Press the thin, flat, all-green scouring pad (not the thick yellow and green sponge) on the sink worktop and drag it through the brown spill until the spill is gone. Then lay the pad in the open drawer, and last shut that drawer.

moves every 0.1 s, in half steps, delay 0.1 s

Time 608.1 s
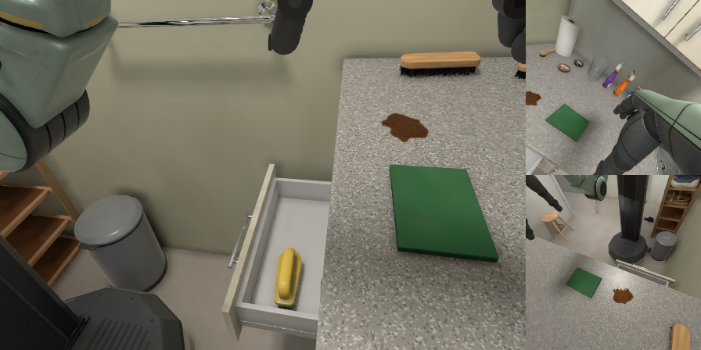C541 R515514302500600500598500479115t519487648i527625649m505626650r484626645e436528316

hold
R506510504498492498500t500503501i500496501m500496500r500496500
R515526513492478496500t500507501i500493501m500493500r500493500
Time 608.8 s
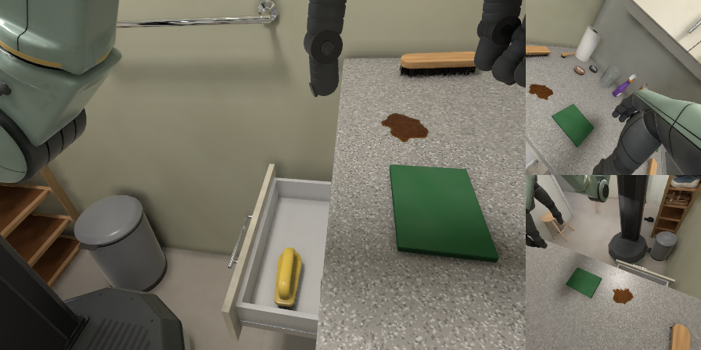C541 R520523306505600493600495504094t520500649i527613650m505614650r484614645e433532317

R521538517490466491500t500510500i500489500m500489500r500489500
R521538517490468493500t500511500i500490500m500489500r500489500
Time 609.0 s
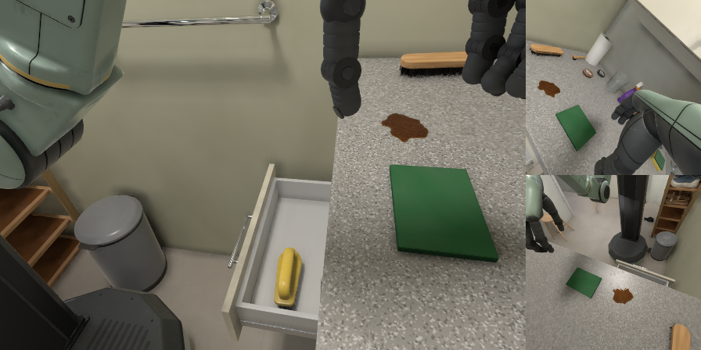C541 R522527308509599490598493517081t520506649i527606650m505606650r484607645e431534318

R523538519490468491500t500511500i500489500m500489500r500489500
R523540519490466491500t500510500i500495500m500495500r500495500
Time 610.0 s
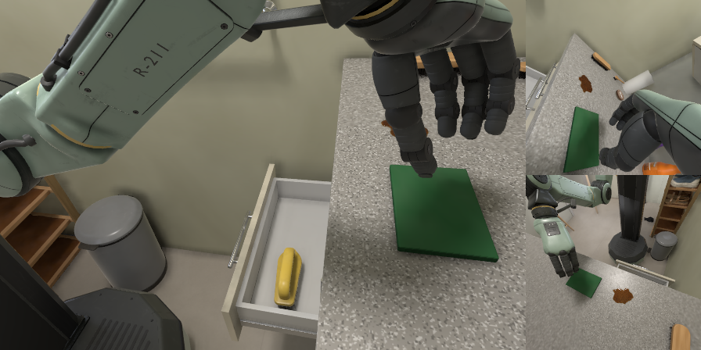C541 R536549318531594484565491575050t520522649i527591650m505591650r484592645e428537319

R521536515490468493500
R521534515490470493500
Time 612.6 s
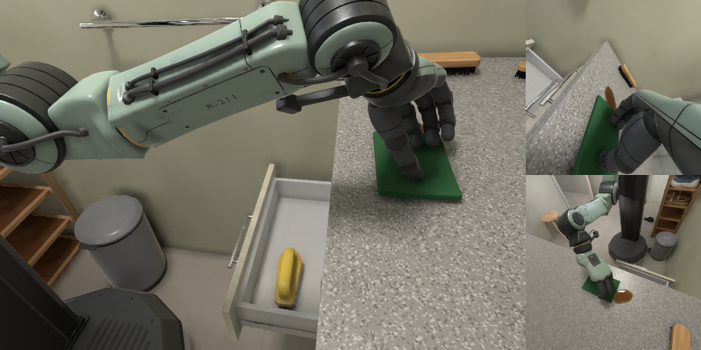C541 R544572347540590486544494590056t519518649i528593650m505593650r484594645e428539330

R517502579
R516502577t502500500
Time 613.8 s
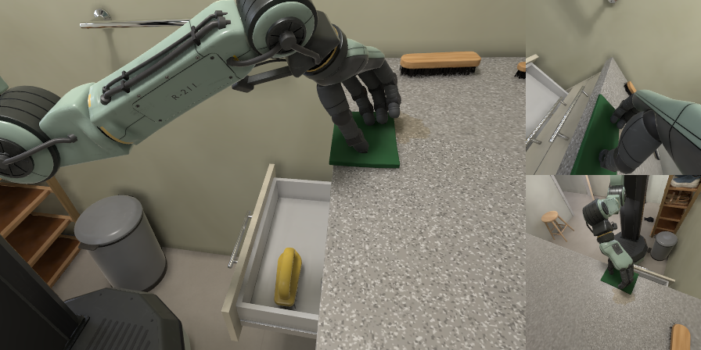C541 R528572361541590486544494590057t520520648i527597650m505595650r484595645e416548337

R473504480t502495500i501498499
R492504492t502495500
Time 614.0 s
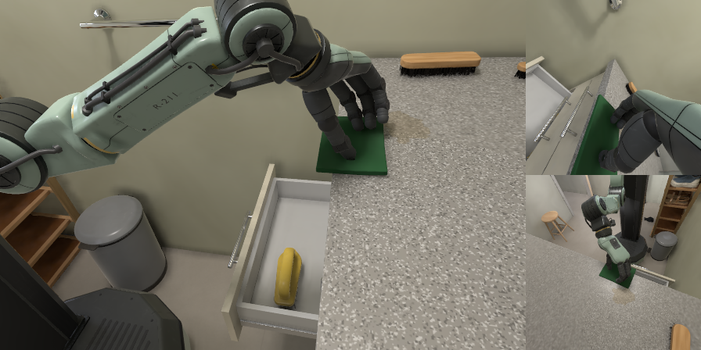C541 R524572358541590486544494590058t520519649i527596650m505595650r484595645e412551336

hold
R498504498t502495500
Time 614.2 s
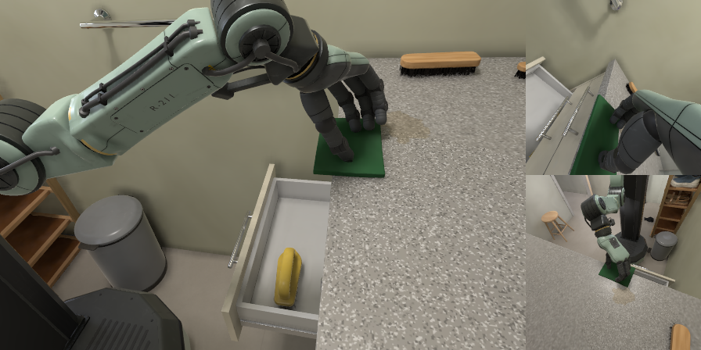C541 R524572358541590486544494590058t520518649i528595650m505595650r484595645e411551336

R496500498t502494500i500502500m500502500r500502500
R496486498
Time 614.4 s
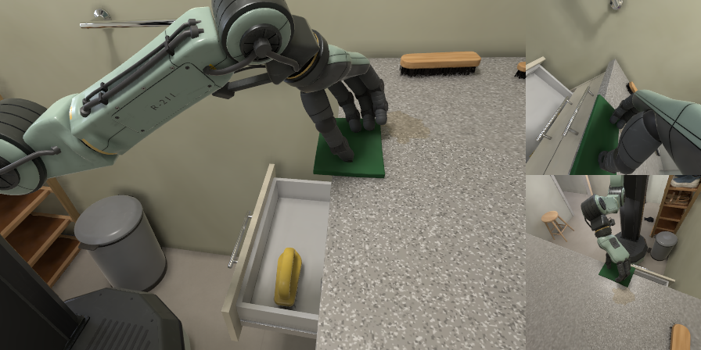C541 R524572358541590486544494590059t520517648i528595649m505595650r484595645e411551336

R494470498502502500500t501494500i500503500r500502500
R490470497512508497500t499498500
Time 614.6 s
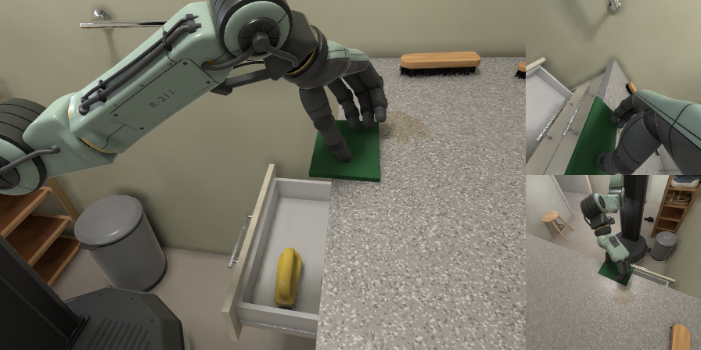C541 R523570358541590486544494590064t521513649i528596649m505597650r484597645e411551336

R486482495520516495500t498501500m500501500r500501500
R482490495524520493500t498503500
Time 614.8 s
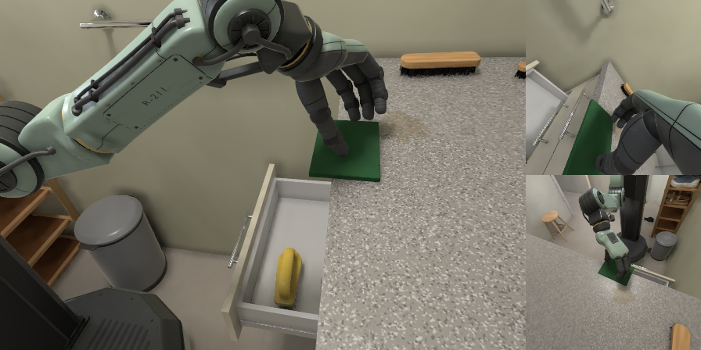C541 R522567357541590490548488587067t521511649i528598649m505597650r484598645e410552335

R480492495527520492500t499502500m500501500r500501500
R480496497529522492500m500501500r500501500
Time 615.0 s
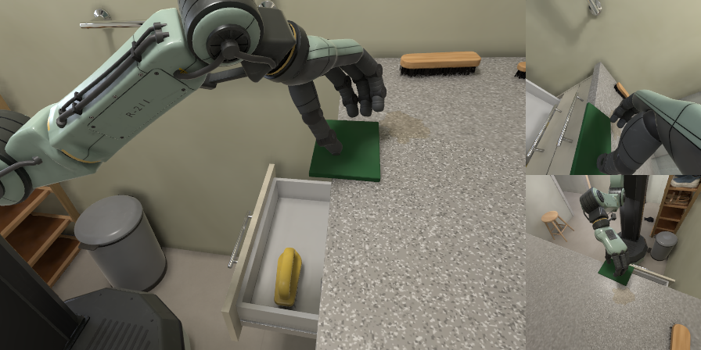C541 R520566357543590495554478581065t519513649i528598649m505598650r484598645e406554334

R480496497528522494500i499501500m500501500r500502500
R478496497526520494500m500501500r500501500
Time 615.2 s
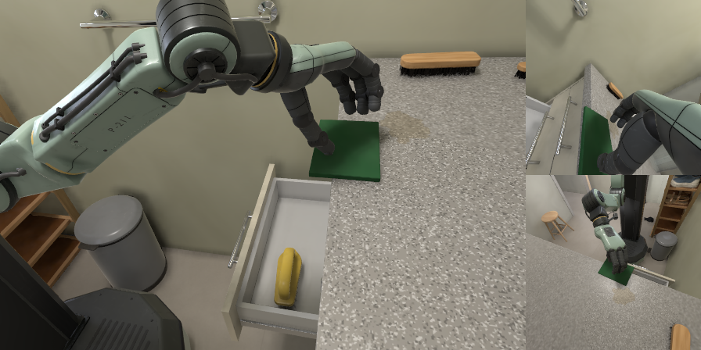C541 R518565357546589502560468573065t519513649i528598649m505598650r484599645e400557334

R478496497527520492500t500499500m500501500r500501500
R480496497527522492500m500501500
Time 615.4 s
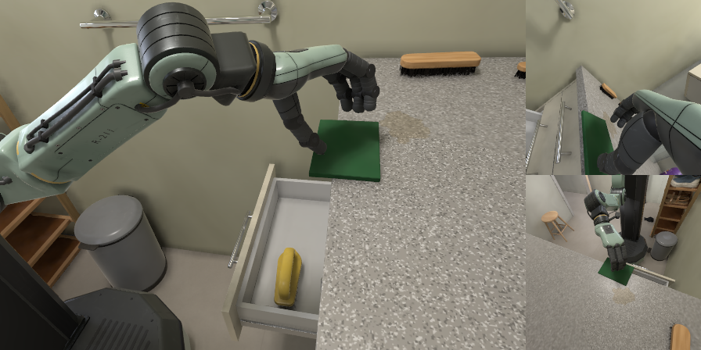C541 R516565357548587507564459565066t519513649i527599649m505599650r484599645e394559333

R478496497527522492500i500501500m500501500r500501500
R478498497527520492500t500499500m500501500r500501500
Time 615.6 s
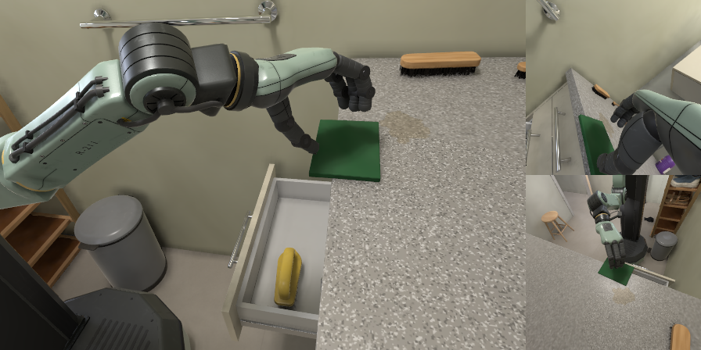C541 R513564357552585512568451554067t519513649i527599649m505599650r484600645e388561334

R478498497526520494500i500502500m500501500r500501500
R480496499526522494500t500499500m500501500r500501500
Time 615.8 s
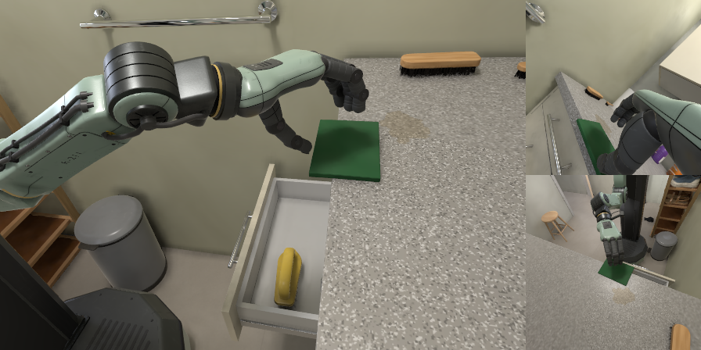C541 R511563357555582517571444543068t519513649i527599649m505600650r484600645e381563334

R480498499525520491500
R488498499514512495500
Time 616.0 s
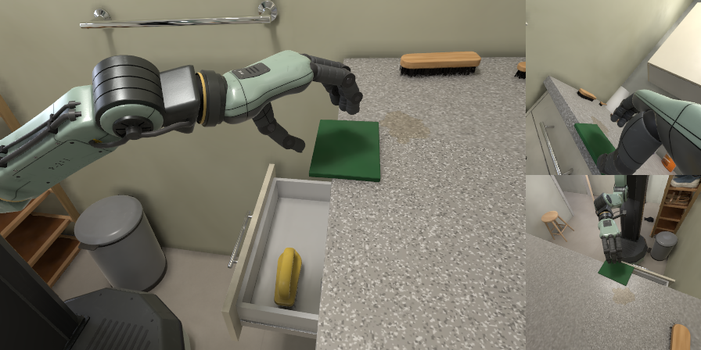C541 R509563357559578520572438531069t519512649i527600649m505600650r484601645e376564334

R496500500
R500500500500500500500
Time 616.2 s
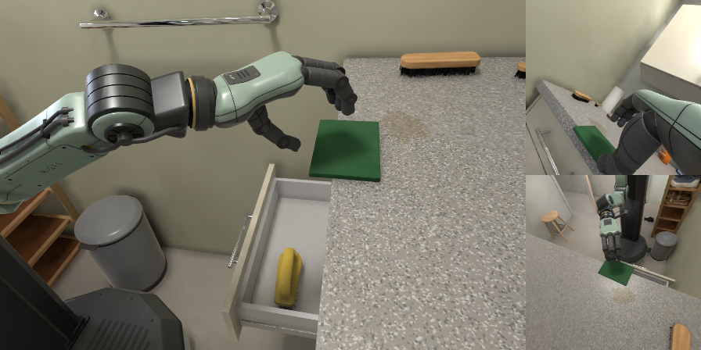C541 R508562357561577521572436526069t519512649i527601649m505600650r484601645e372565335

hold
R502504500
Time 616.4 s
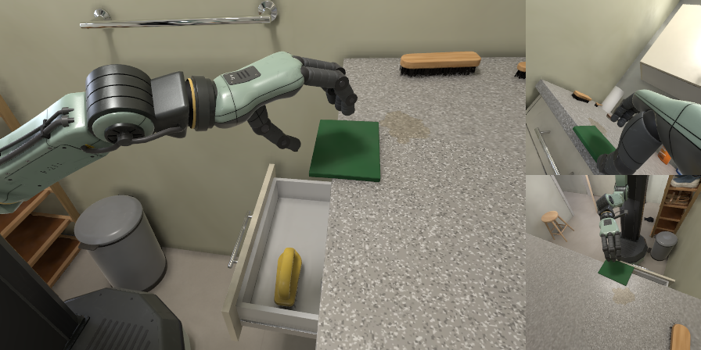C541 R508563356560577521572436526069t519512649i527601649m505600650r484601645e371565335

R506522502
R510542503i500499500
